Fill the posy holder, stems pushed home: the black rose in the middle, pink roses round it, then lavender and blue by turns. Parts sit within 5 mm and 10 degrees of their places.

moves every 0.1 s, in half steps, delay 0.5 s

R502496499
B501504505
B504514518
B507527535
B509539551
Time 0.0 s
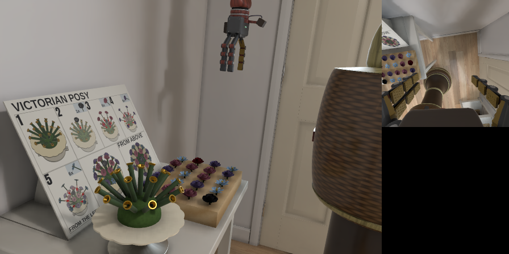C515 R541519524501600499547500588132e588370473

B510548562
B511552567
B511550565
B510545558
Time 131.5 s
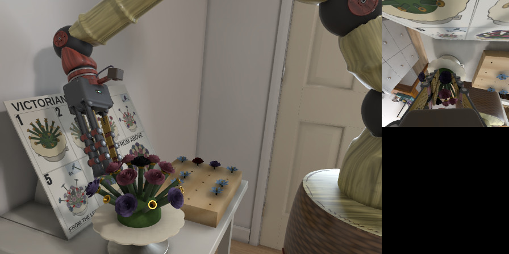C515 R463562397540582458539526588034e526451410

R497468521503502503500
R503450540511506506500
R515444558521512510504
R530458571526514515500
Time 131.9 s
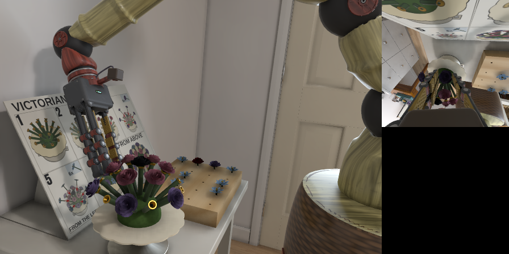C515 R463561397540582458539526588039e526451410

R541478575528516514500
R541490575530518516500
R540498571530518516500
R540504569528518516500
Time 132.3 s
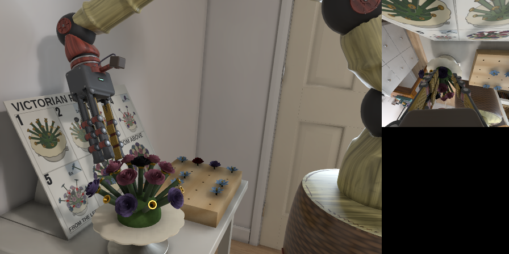C515 R463553405534586463542521588039e532444411

R541510567529518518500
R541514565529518520500
R541518563527518521500
R541524563525520521500
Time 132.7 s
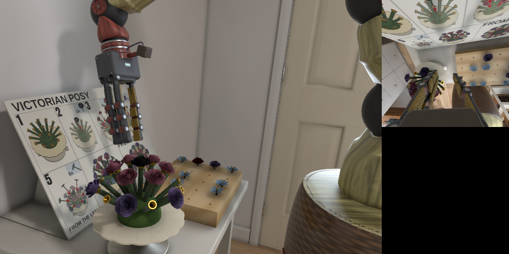C515 R472551420520596478552508585043e548433412

R541534563525520521500
R540542561525520521500
R537550555523518521500
R530556544521516522500
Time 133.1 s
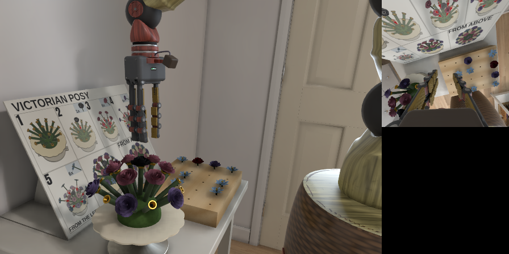C515 R480554434504600496563500578043e562427410

R523556532516514519500
R514542517511508514500
R508526507508504507500
R504510501503502503500
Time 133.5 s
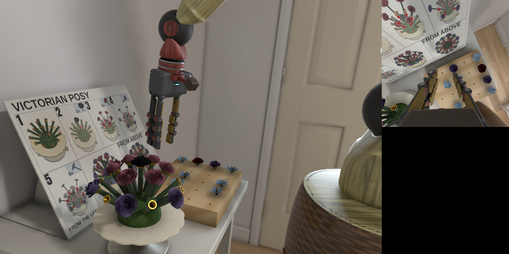C515 R488563447490599514574498568043e570425410

R502502500
hold
hold
hold
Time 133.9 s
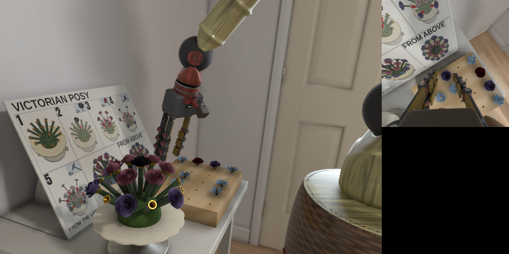C515 R492573451481595523578500562043e570428410

R502514502502500500500
R502530502
R502540500
R500536500
R504526501
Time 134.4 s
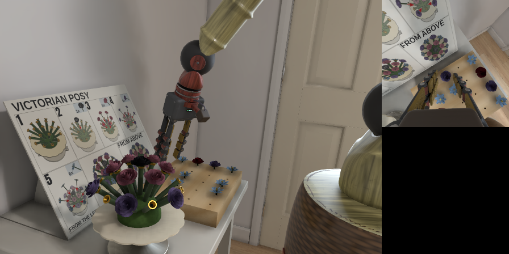C515 R492573451481595524578501562043e570428410

R504512501
hold
hold
hold
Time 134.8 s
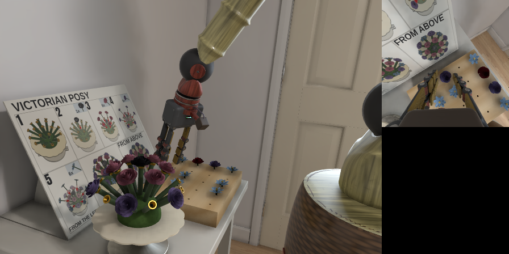C515 R491580451481595524578500562043e566432412

R500498500500500500490
hold
hold
hold
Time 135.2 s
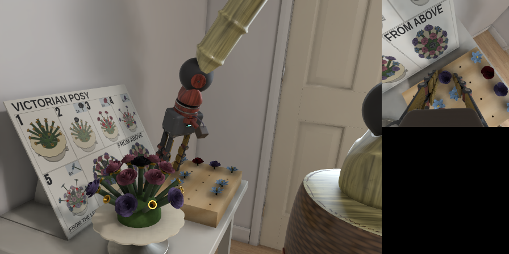C515 R492583451481595525578500562043e565433412

hold
hold
R502496500500500500495
hold
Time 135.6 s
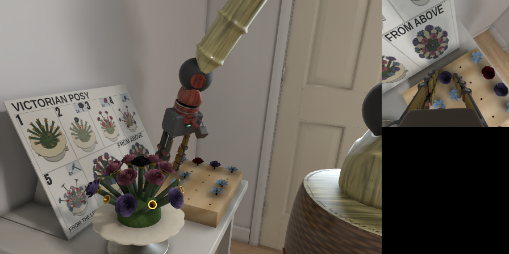C515 R492583451481595525578500562042e565434412

R502488500
R502474500
R502448502
R502420502
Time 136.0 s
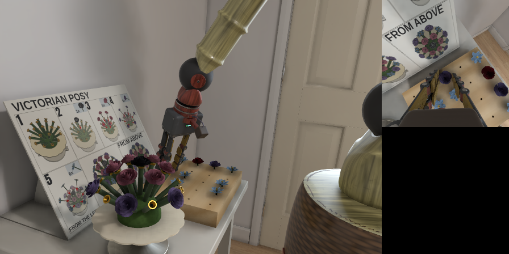C515 R492583451481595525578500562035e565434412

R503406495490506500500
R500406484477512499500
R495422470467516499500
R491438459463518500500
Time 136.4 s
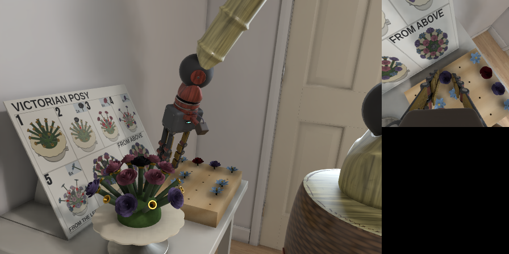C515 R492578451481595525578500562034e568431411

R492452453463518500500
R493460448463516498500
R494468446463516498500
R492474444464518496500
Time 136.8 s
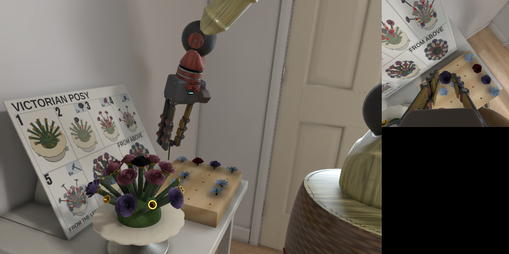C515 R491559448482597513583508556034e577423408

R491478441464518496500
R492484436464518494500
R494494434464516494500
R494502434468514493500
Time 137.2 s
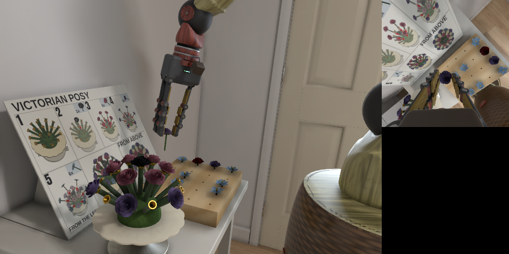C515 R489551437482598490589520541034e579421409

R494510446474512493500
R496514464483508496500
R500514482489504498500
hold
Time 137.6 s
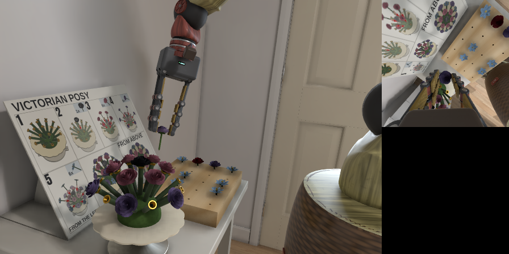C515 R487548424484594469594524524034e576422410

hold
R502498500
hold
hold
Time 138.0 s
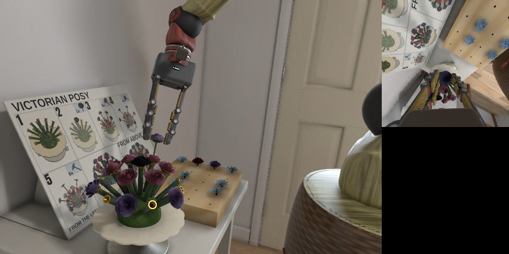C515 R486550416485589457596524515034e572424412

hold
hold
R503502493498500500500
R501508485496500501500
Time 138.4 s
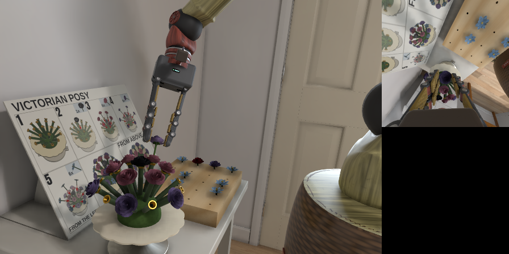C515 R486551416484589457596524514034e572424412

R500512482
R500512482
R500510484
R500510484498500500500
R501512487494500501500
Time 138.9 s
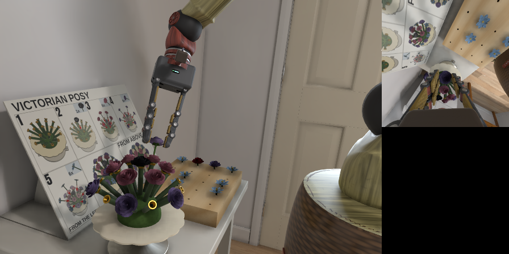C515 R486552414484588456596524514034e571424412

R500514490488502503500
R499516488486502501500
R500520484486500501500
R500518482490500502500
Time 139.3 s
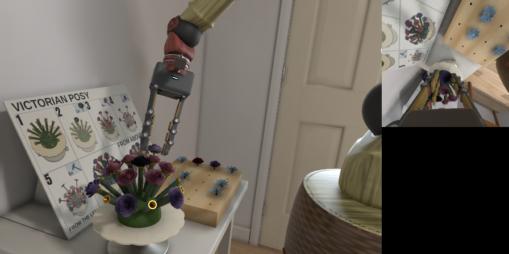C515 R485555411484588455596524514034e570425411

R500514484494500501500
R501508487
R502504491
R503500495
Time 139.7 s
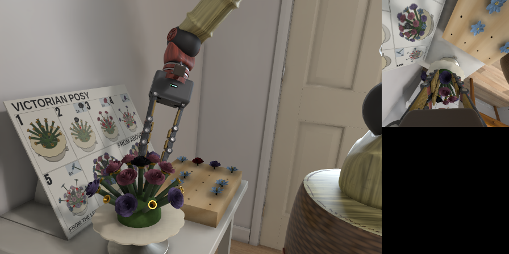C515 R485559408484583447596526511034e565428414

hold
hold
R502498500500500500500
hold
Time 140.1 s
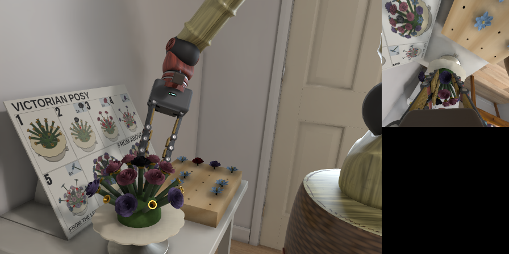C515 R484562405483582445596527510034e564429414

hold
hold
hold
hold
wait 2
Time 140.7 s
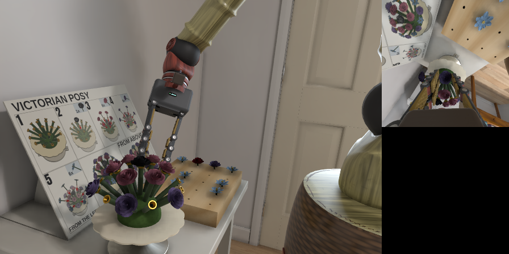C515 R484562405483582446596527510034e564429414

R502498500500500500510
R502498500500500500506
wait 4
R502492502
R506484507
R510474518502500500500
R526468543509506494500
R539470567516510488500
